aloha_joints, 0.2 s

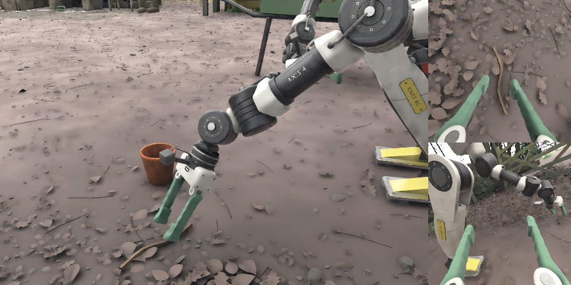R joints 79 29 -103 80 -6 42 -149, 344 38 287, -26 96 -7, 95 25 -18, 124. L joints 55 15 -21 50 15 -36 -126, 622 462 53, 39 36 -85, 68 -73 0, 52. Torso joints 21. Camera 346 1045 563, 25 -87 -43, -96 -27 -1
[0.957, 0.254, -0.363, 0.873, 0.267, -0.633, -2.198, 0.42, 1.376, 0.501, -1.796, 1.391, -0.098, 0.736, -2.609, 1.00, 0.021]

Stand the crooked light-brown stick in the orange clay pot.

[0.961, 0.253, -0.363, 0.863, 0.264, -0.627, -2.197, 0.42, 1.376, 0.501, -1.796, 1.391, -0.098, 0.736, -2.609, 1.00, 0.021]
